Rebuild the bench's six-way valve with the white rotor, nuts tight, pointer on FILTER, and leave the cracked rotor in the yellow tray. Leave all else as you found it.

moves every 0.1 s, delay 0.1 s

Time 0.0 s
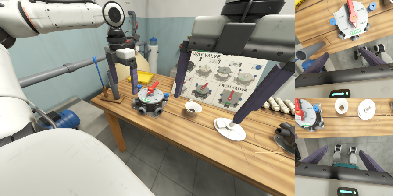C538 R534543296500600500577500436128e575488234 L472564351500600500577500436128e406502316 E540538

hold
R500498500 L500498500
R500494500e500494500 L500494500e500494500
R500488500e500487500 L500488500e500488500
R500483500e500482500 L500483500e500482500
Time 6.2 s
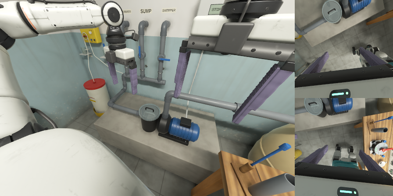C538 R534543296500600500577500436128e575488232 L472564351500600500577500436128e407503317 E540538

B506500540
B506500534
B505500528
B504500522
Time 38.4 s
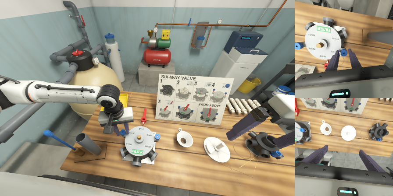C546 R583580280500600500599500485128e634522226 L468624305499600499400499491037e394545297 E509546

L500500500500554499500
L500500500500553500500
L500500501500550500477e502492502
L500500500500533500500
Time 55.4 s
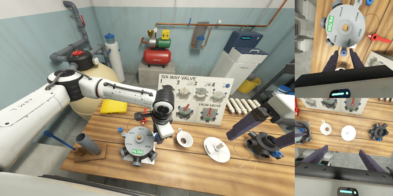C546 R583580280500600500599500485128e634522226 L512624300500600499471501596046e438549311 E509546

L500500500500500500468
hold
hold
hold
L500500500501477500500
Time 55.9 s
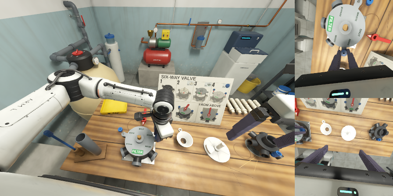C546 R583580280500600500599500485128e634522226 L512624300500600499471501596024e438549311 E509546

L500500500501455500500
L500500500500447500500
L500500500500446500500
L500500500500446500500e500504499
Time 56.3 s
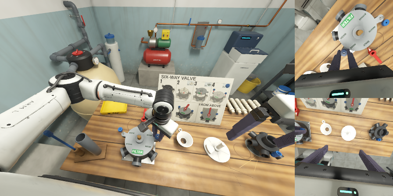C546 R583580280500600500599500485128e634522226 L512624300501600499414501551024e437552310 E509546

L500500500500446501500
L500500500500446501500
L500500500500446500500
L500500500500446501500
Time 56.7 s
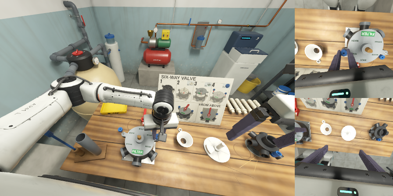C546 R583580280500600500599500485128e634522226 L512624300501600500402501483024e437554310 E509546

L500500500500446501500
L500500500499446500500
L500500500499446500500
L500500500499446500500
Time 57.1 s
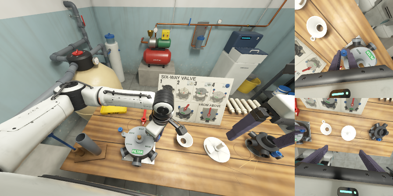C546 R583580280500600500599500485128e634522226 L512624300501600500454500411024e437560308 E509546

L500500500499445500500e501508497
L500500500499445500500
L500500500499446500500
L500500500499446500500
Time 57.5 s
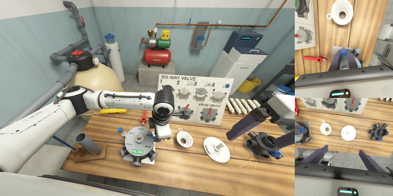C546 R583580280500600500599500485128e634522226 L512624300500600500524500403024e437563307 E509546

L500500500499446500500
L500500500499446500500
L500500500499446499500e499501500
L500500500500446499500
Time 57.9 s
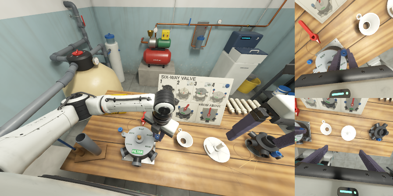C546 R583580280500600500599500485128e634522226 L512624300500600500592500460024e438568305 E509546

L500500500500446499500e498498501
L500500500500446499500e498497501
L500500500500446499500
L500500500500446499500e498500500
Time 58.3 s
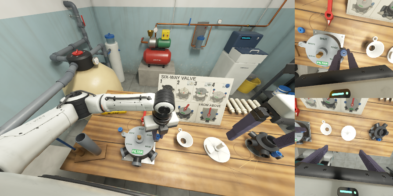C546 R583580280500600500599500485128e634522226 L512624300500600500596500529024e438567305 E509546

L500500500500450499513
L500500500500471499500e499500500
L500500500500496500500
L500500500500523499500
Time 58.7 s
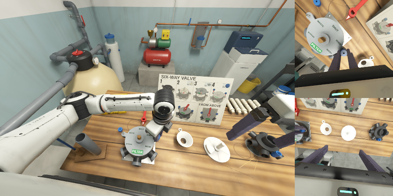C546 R583580280500600500599500485128e634522226 L512624300500600500566500576024e438568305 E509546

L500500500500543499500
L500500500500552500500
L500500500500554500500
L500500500500554500500e499486505
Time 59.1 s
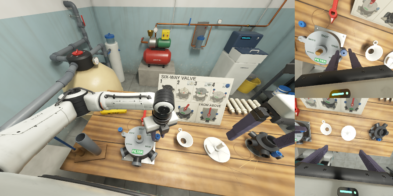C546 R583580280500600500599500485128e634522226 L512624300500600500598500522037e437565306 E509546

L500499500500553499500
L500499500500553499500
L500500500500553500500
L500500500500553500500
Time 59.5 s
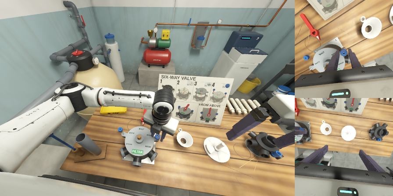C546 R583580280500600500599500485128e634522226 L512624300501600500578499437037e437559308 E509546

L500500500500553500500e502489503
L500500500500553500500
L500500500500553500500
L500500500500554500500
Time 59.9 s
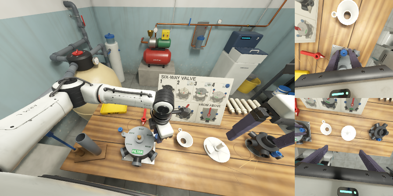C546 R583580280500600500599500485128e634522226 L512624300500600499518499402037e437556309 E509546

L500500500500554499500
L500500500500553499500e501490502
L500500500501553500500
L500500500501553500500
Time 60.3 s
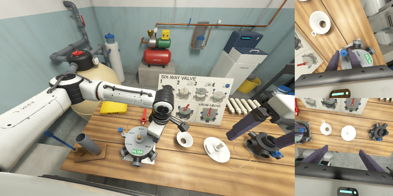C546 R583580280500600500599500485128e634522226 L512624300500600500434500425037e437551310 E509546

L500500500500553500500
L500500500500553500500
L500500500500553500500
L500500500500554500500e501492501
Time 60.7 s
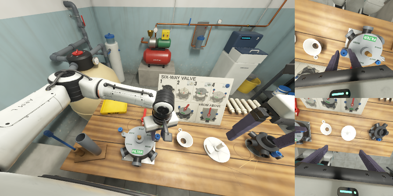C546 R583580280500600500599500485128e634522226 L512624300500600500401500485037e438549311 E509546

L500500500500554499500
L500500500500553499500
L500500500500553500500
L500499500500553500500
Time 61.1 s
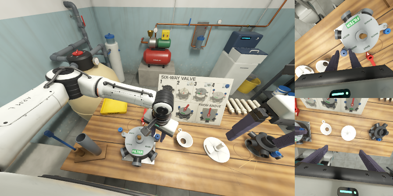C546 R583580280500600500599500485128e634522226 L512624300501600500421501561037e438547311 E509546

L500500500500550500477e502493501
L500500500500533500500
L500500500500514500500
L500500500500504500500
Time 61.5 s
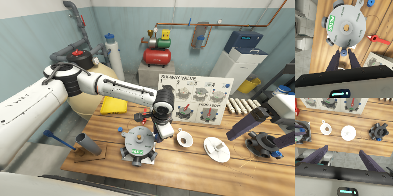C546 R583580280500600500599500485128e634522226 L512624300500600500470500595026e438544311 E509546

L500500500
hold
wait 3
L500500500500477500500
L500500500500455500500
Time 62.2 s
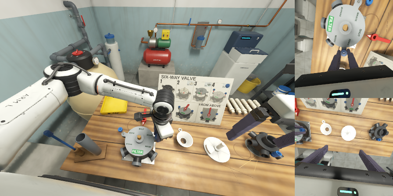C546 R583580280500600500599500485128e634522226 L512624300500600500458500591026e438544311 E509546

L500500500500447500500
L500500500500446500500e498502500
L500500500500446500500
L500500500500446500500
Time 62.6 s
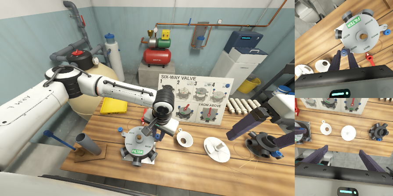C546 R583580280500600500599500485128e634522226 L512624300500600500406500533026e438546311 E509546

L500500500500446500500
L500500500500446500500
L500500500500446500500
L500500500500445500500
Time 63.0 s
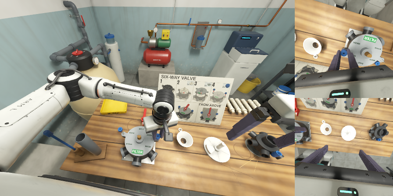C546 R583580280500600500599500485128e634522226 L512624300500600500407500463026e438549311 E509546

L500500500500445500500e499505499
L500500500500446500500
L500500500500446500500
L500500500500446500500
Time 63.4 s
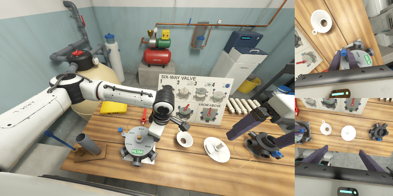C546 R583580280500600500599500485128e634522226 L512624300500600500473500404026e437553310 E509546

L499500500500446500500
L499500500500446500500e500507498
L500500500500446500500
L500500500500446500500
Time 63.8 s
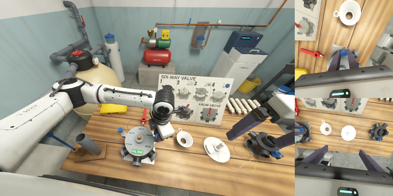C546 R583580280500600500599500485128e633522226 L512624300500600500543500410026e437556309 E509546

L500500500500446500500
L500500500500446500500e499507498
L500500500500446500500
L500500500500446500500
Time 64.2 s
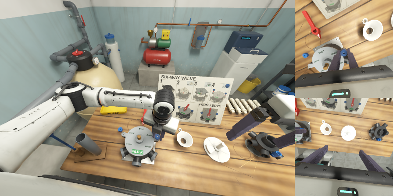C546 R583580280500600500599500485128e634522226 L512624300500600500595500469026e437560308 E509546

L500500500500446500500
L500500500500446500500
L500500500500446500500e500510496
L500500500500450500511
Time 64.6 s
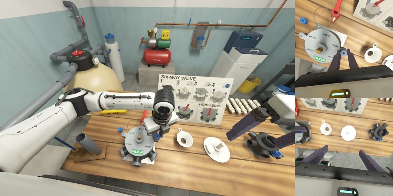C546 R583580280500600500599500485128e634522226 L512624300500600500582500557026e437566306 E509546

L500500500500471500500
L500500500500496500500
L500500500500523500500
L500500500500543500500
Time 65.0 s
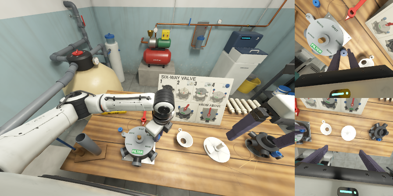C546 R583580280500600500599500485128e634522226 L512624300500600500576500565037e438567306 E509546

L500500500500552500500
L500500499500554500500e498485506
L500500500500553500500
L500500500499553500500
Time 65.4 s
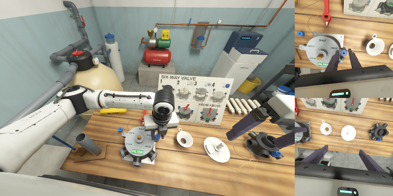C546 R583580280500600500599500485128e634522226 L512624300500600500600500492037e437561308 E509546

L500500500499553500500
L500499500500553500500
L500500500500553500500
L500500500500554500500e500489503
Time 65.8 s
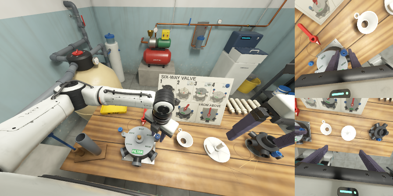C546 R583580280500600500599500485128e634522226 L512624300500600500571500430037e437558309 E509546

L500500500500554499500
L500500500500553499500
L500500500500553500500
L500500500501553500500
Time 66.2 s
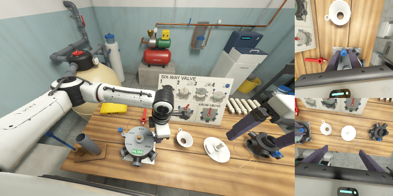C546 R583580280500600500599500485128e634522226 L512624300500600499488499401037e437554310 E509546

L500500500501553500500e502490502
L499500500500553500500
L500499500500553500500
L500500500500553500500
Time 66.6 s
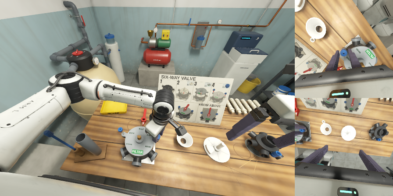C546 R583580280500600500599500485128e634522226 L512624300500600500427500432037e437551310 E509546

L500500500500554500500
L500500501500554500500e500490502
L500500500500553500500
L501500500500553499500
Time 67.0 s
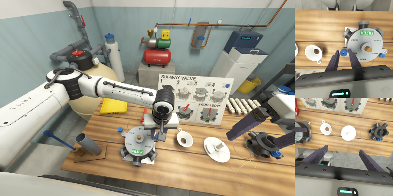C546 R583580280500600500599500485128e634522226 L512623300500600500401500516037e438546311 E509546

L500500500500553499500
L499500500500553500500
L500500500500553500500
L501500500500550500477e501492501
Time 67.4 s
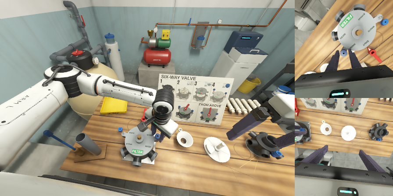C546 R583579280500600500599500485128e634522226 L512623300500600500435500576037e438545311 E509546

L500500500500533500500
L500500500500514500500
L500500500500504500500
hold
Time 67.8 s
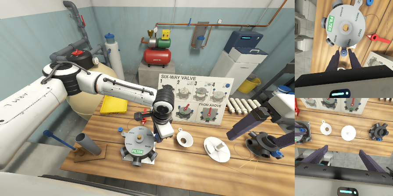C546 R583579280500600500599500485128e634522226 L512623300500600500471500596025e438543312 E509546

hold
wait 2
L500499500500477500500
L500499500500455500500
L500499500500447500500
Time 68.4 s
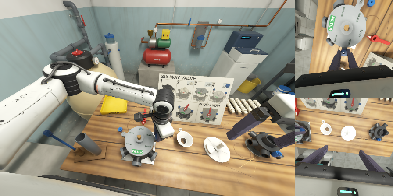C546 R583579280500600500599500485128e633522226 L512623300500600500449500586024e438544311 E509546

L500499500500446500500
L500499500500446500500
L500499500500446500500e501504499
L500499500500446500500
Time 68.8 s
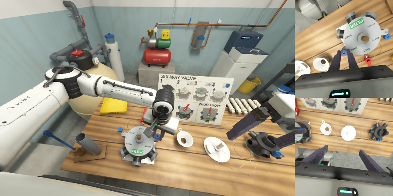C546 R583579280500600500599500485128e633522226 L512623300500600500406501533024e438547311 E509546

L500499500500446500500
L500499500500446500500
L500499500500446500500e500505499
L500499500499446500500
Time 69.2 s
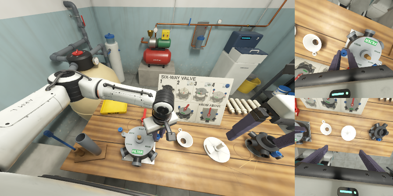C546 R583580280500600500599500485128e634522226 L512624300500600500411500454024e437550311 E509546

L500499500499446500500
L500499500500446500500e500506499
L500499500500446500500
L500499500499446500500
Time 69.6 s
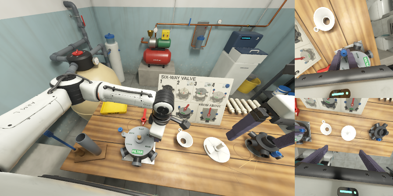C546 R583580280500600500599500485128e634522225 L512624300500600500483500402024e437553310 E509546

L499499500499446500500
L500499500499445500500e500507498
L500499500499445500500
L500499500499446500500
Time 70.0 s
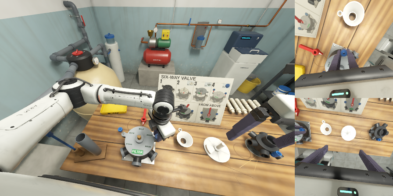C546 R583580280500600500599500485128e634522226 L512624300500600500560500420024e437557309 E509546

L500499500499446500500
L500499500499446500500e499507498
L500499500500446500500
L500499500500446500500
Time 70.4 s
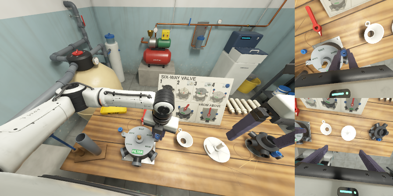C546 R583580280500600500599500485128e634522226 L512624300500600500599500489024e437561308 E509546

L500499500500446499500
L500499500500446499500
L500499500500450500513
L500499500500471500500
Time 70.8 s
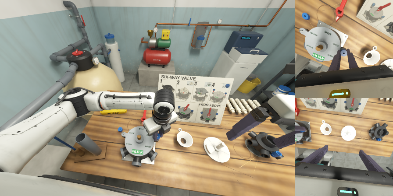C546 R583580280500600500599500485128e634522226 L512624300500600500576500565024e438567305 E509546

L500499500500496499500e498498501
L500500500500523499500e498490504
L500501499500544500500
L500500499500552500500
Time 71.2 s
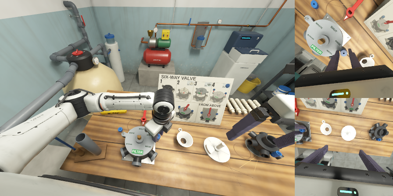C546 R583580280500600500599500485128e634522226 L512623301501600500575499566037e437565306 E509546

L500500500500553500500
L500500500500553500500
L500500500500553500500
L499500500500554500500
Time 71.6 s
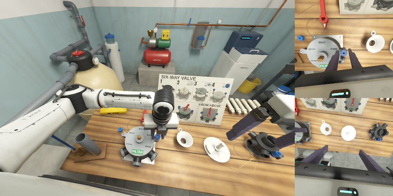C546 R583580280500600500599500485128e634522226 L512623300501600500598499482037e437560308 E509546

L500500500500554500500e500487504
L500500500500553500500
L500500500500553500500
L500500500500553500500
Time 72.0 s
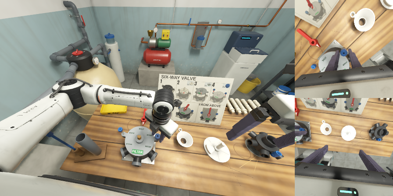C546 R583580280500600500599500485128e634522226 L512623300501600500563499422037e437556309 E509546

L500500500500553500500
L500500500500553500500
L500500500501553500500e502490502
L500499500501553500500
